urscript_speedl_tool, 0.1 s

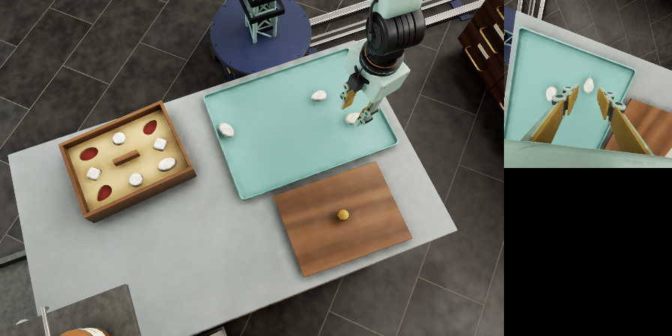R 262 1012 517, -1 100 -1, 53 0 -85, 51. Camera 1083, -2 94 33, 100 2 0

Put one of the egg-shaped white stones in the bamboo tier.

speedl(in_tool([0.012, -0.001, 0.008, 0.01, -0.01, 0.03]), a=5)
rq_move(181)
